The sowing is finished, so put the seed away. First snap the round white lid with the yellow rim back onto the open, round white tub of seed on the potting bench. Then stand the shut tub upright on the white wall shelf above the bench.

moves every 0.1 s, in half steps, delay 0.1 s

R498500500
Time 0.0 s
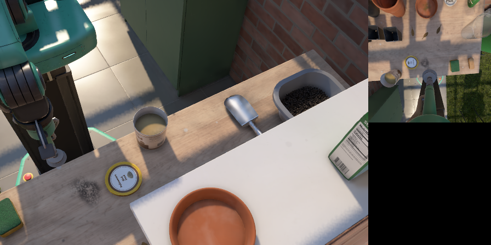C558 R443695343500600500414500449040e411586405

R503508505500502500500
R512522512500504500500
R525542522500508500500
R538562530500514500500
R550578535500518500500
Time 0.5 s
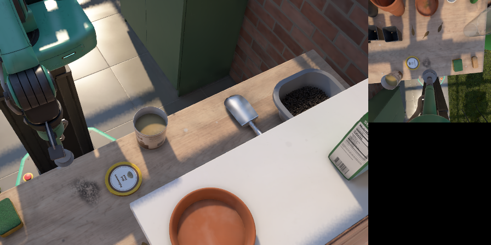C558 R448703347500600500411500455040e415588403

R553586538500522498500
R553590540500522498500
R551590540500522498500
R549592537500522498500
R546594535498522498500
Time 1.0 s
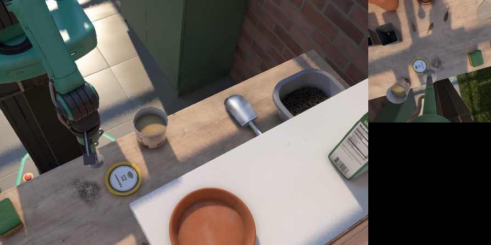C558 R462726358499600500404499473040e428597396

R544596532498522498500
R540598532500522498500
R535596525500522498500
R527594520498520498500
R516578514498514498500
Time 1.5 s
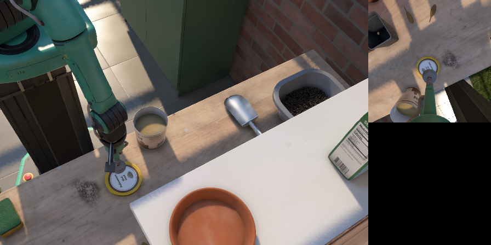C558 R473752365499600500400499492040e444613389

R507554507500508498500
R502530502
R498512502
hold
hold
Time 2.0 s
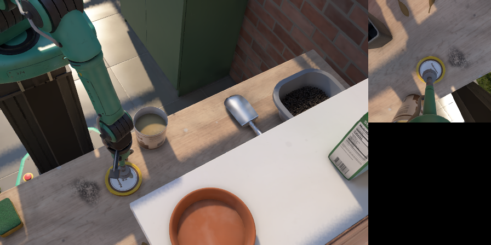C558 R474760366500600500400500496040e448619387

hold
hold
R496498499
R494498501
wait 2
R498500500500500500460
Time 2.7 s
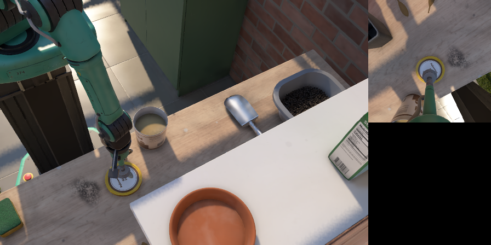C558 R473760366500600500400500496040e448619387

R496510501
R494524501
R492542503
R492552503
R493548503
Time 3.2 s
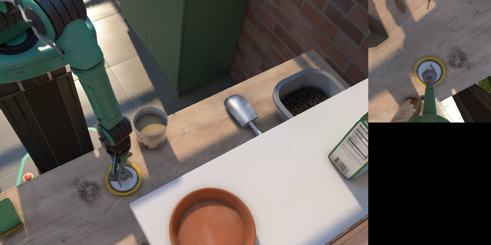C558 R473767366500600500400500496000e449623385

R495538503
R498526502
R496520501
R498510500
hold
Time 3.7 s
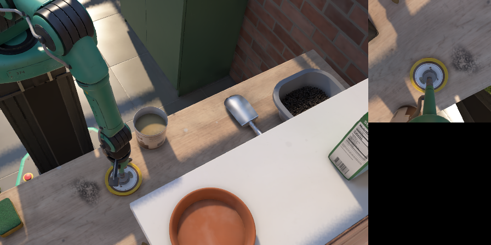C558 R472775367500600500400500496000e452631383

hold
hold
R498486500
R498464500
R500432500502500498500
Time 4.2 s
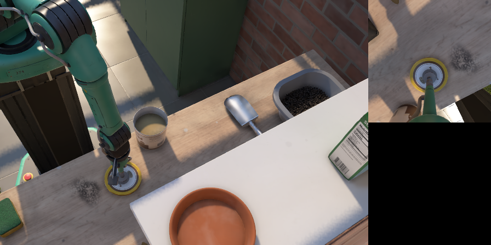C558 R472771367500600500400500496000e451628384

R501412504507500497500
R508400515508500497500
R514400530508500497500
R527414554508500497500
R536436572510500497500
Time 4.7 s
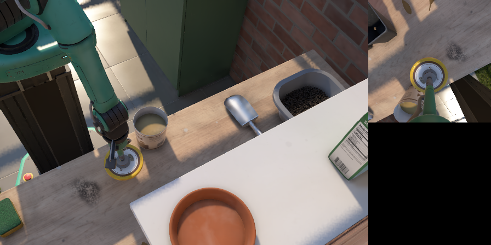C558 R475748374503600505400504496000e443609393

R543462583508500497500
R543482581508500497500
R534496561507500497500
R521500539
R510502518
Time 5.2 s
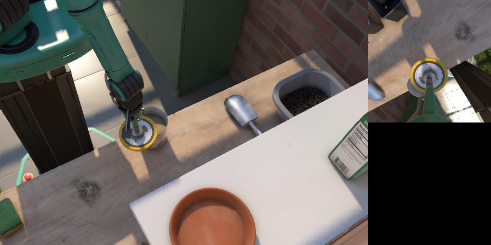C558 R484742392505599510400506496000e445605403

R503500505
R502500500
hold
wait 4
R503502496
hold
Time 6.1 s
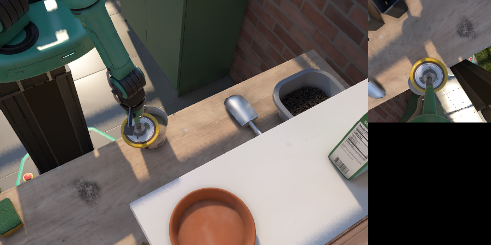C558 R485742393506599510400506496000e446605404

R503502496
hold
hold
R511510522
R524518544
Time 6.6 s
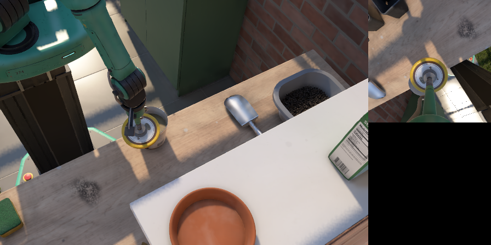C558 R486743394506599511400506496000e447606404

R527522550
R525516540
R516510529
R511504520
R508502515
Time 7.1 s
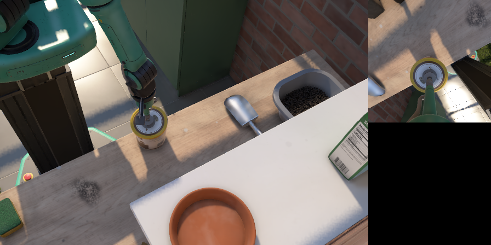C558 R491747404505599510400506496000e451609409

R507502511500500500500
R503504507493500503500
R502504502489500507500
R502506500487500506500
R502506500489500507500
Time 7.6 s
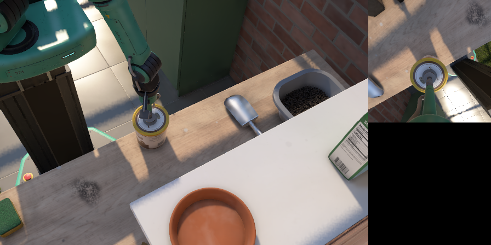C558 R492748406502600504400502496000e454609413

R500504498493500503500
hold
hold
hold
hold
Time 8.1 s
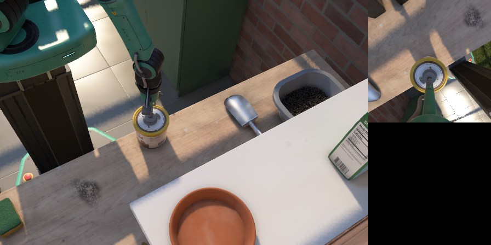C558 R492749406501600501400501496000e455610414

R498506498498500500500
R496512497498500502500
R494518499
R492524499
R492530499
R490536501
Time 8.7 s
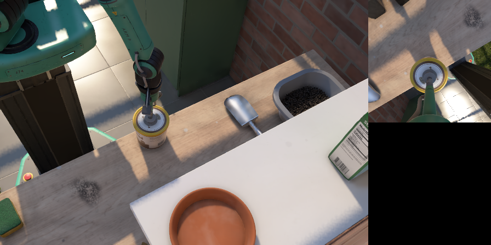C558 R492749406501600500400501496000e456611414

R490538501
R488540500
R488540500
hold
hold
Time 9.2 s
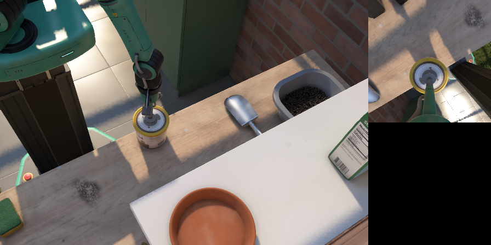C558 R492750406501600500400501496000e457612414

hold
R490524501
R492512499
R496504499
R498498498
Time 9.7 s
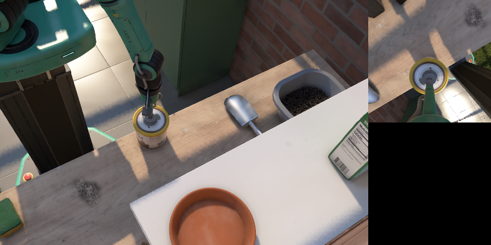C558 R492751406501600500400501496000e456612414

R498494498
R500490498
hold
hold
hold
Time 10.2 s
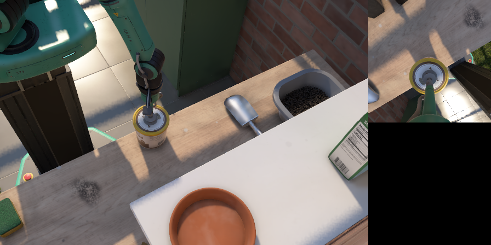C558 R492750406500600500400500496000e456611414

R499504496
R499508496500500500530
R498508498
hold
hold
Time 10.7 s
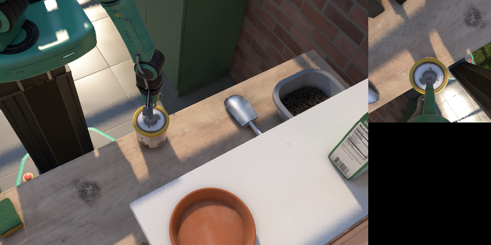C558 R492751406500600500400500496040e456611414

hold
hold
R496484497501500496500
R496468497499500494500
R494460497496500483500
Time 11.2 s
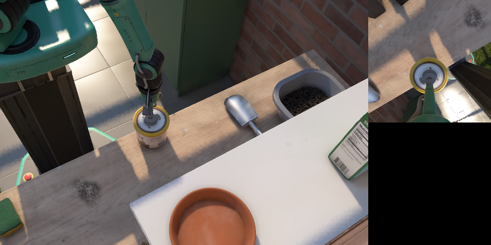C558 R492749406502600500400502496040e455610414

R493462495492500473500
R486470488489500466500
R481480479489500464500
R475490474487500464500
R472496468485500464500e480500487
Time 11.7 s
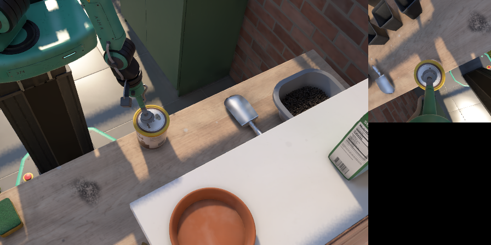C558 R489741403530595491405530494040e443601416

R473498464487500462500e491510475
R474498468493498461500e498522459
R476500472501498462500e497532437
R477498475507496463500
R479498477515494466500
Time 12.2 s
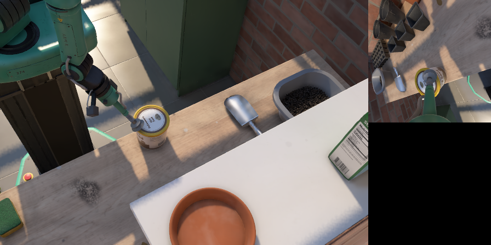C558 R482741395560580489420559492040e440607402

R478498481521490469500
R478500483524488471500
R480502485528488474500
R480504487530488476500
R477504491531486480500
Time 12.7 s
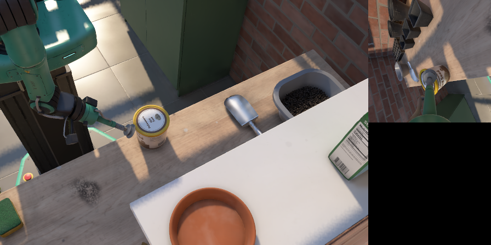C558 R477741390577562511437578501040e427619376

R476508499531486482500
R477512505531486482500
R478516513527488478500
R481520520524490473500
R485526522521494469500
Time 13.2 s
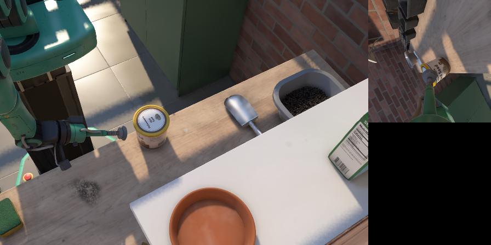C558 R472745391585541534452586516040e415638361

R489530521517498464500
R496534518513500463500
R500534514513500463500
R502534512513500467500
R503534510512500469500
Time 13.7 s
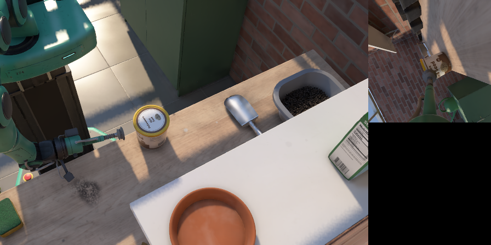C558 R471753395592510539478594528040e409664357

R505530509509502479500
R505526509506502487500
R501516506
R499508504
hold
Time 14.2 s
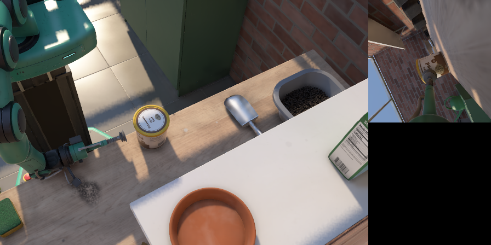C558 R472759397592494539492594534040e410684360

R498500500500500500500
hold
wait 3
R497498504
hold
R497498504
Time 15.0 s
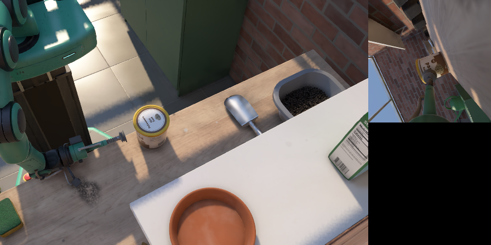C558 R472760397592494538492594534040e410684360

hold
hold
hold
R511498506500500500460
R526498514
R534498519
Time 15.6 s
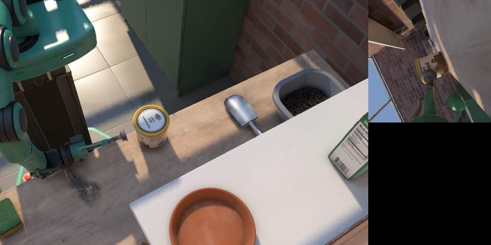C558 R474759399592494539492594534000e413684361

R532498517
R524498514
R517498508
R507498505
hold
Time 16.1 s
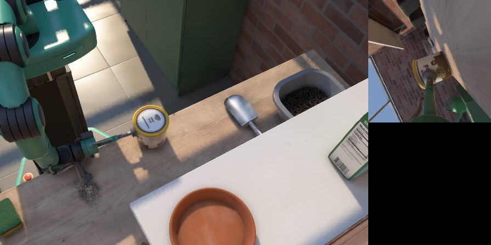C558 R480759402592494539492594533000e421684363

hold
R510500503
R508500503
hold
hold
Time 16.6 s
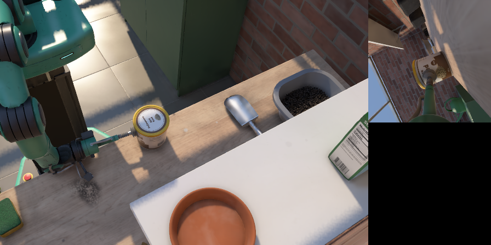C558 R480759402592495539491594533000e422684363

hold
R504500499
hold
hold
R502498502
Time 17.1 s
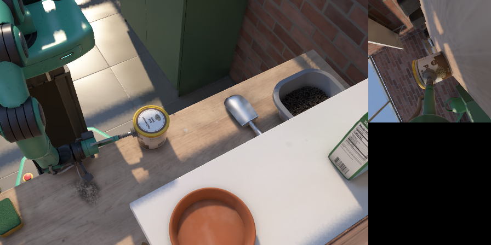C558 R480759402592495539491594533000e422684363

hold
R502490500
R502472498
R505448497
R507424495
R509406493
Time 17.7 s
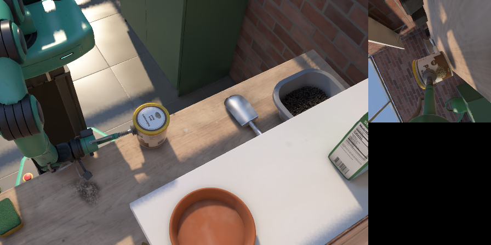C558 R481754401592495538491594533000e422678362

R514396488
R518394484
R523394483
R527396482
R529396478
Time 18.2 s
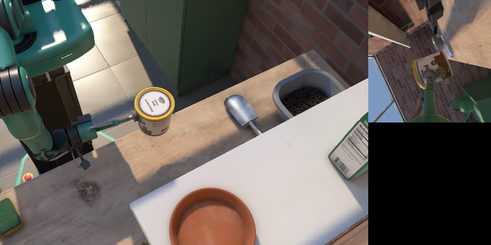C558 R484725397592496538491594533000e426646362

R532398474500502498500
R534400474500504498500
R536398477500512498500
R535398481500522498500
R534396485500528498500
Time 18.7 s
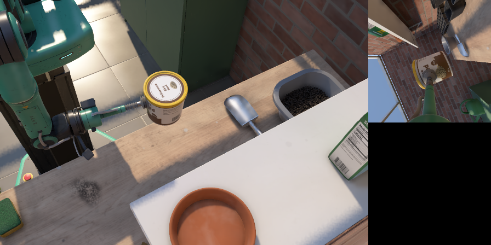C558 R492698391594496533493594533000e427619374

R534398487503532496500
R537398483500534498500
R539400481500534498500
R542400478500534498500e464418614
R544402472500534498500
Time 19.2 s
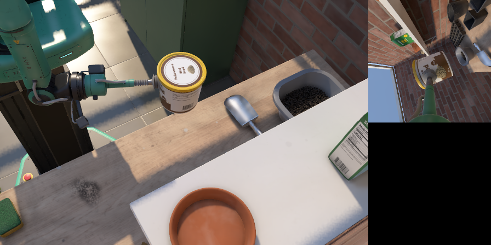C558 R501672388600495504503594534000e424595400

R547404466500536498500
R550408461500536498500
R555414453500536498500
R560420444500536498500e458484555
R564432436500536498500e479492531
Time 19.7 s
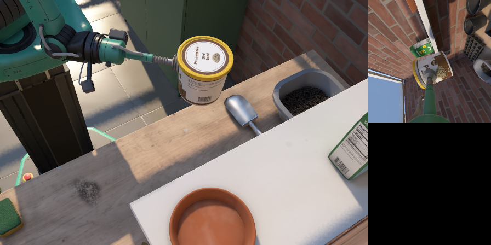C558 R513648379596495472514594531000e412585421

R568442431500536498500e504498513
R571458423500536500500
R574474418500534500500
R573488411498532500500
R571498409498528500500
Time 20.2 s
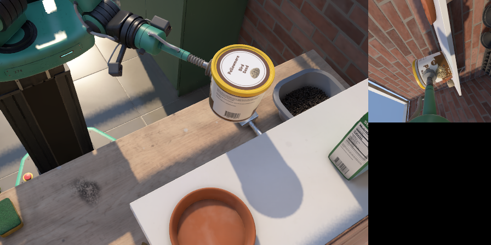C558 R529636363584495446523594526000e419586421

R568502405498522500500
R564504402498512500500
R556514405498506500500
R546526416
R534534434
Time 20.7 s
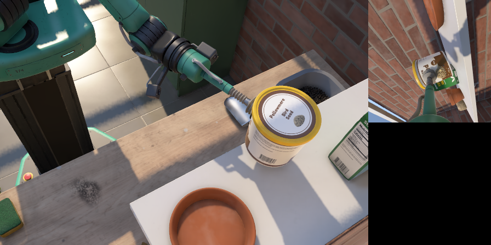C558 R547638339574495433527594523000e440596409

R521532454
R510522473
R502510484
hold
hold
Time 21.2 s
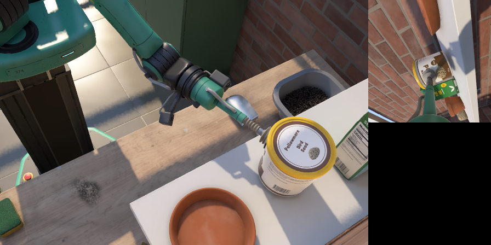C558 R551643332574495433527594522000e444600405

hold
hold
hold
R501500494
R501502492
hold
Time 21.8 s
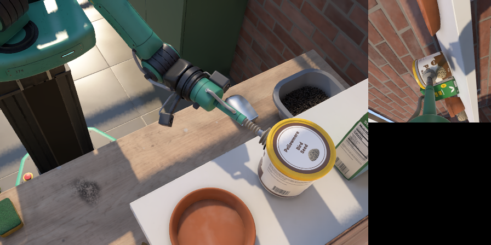C558 R551644331574495433526594522000e444601405

hold
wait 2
R500502498
R501508496
R501512496500500498500
R501512496
